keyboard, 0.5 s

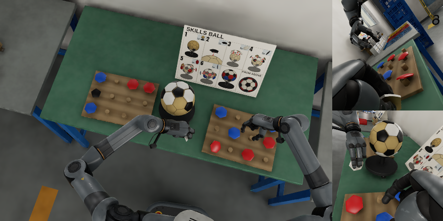R 361 1384 371, -30 91 -30, -69 0 72, 24, tips 16 19 124, 26 74 125, 6 44 75, -13 40 67. L 94 1466 381, 36 93 1, -93 36 1, 0, tips 17 -40 123, 24 -56 124, 6 -55 124, -14 -42 57. Base. Camera 2334, 0 95 33, 100 0 0

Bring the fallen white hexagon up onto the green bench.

R> x1 L> f30
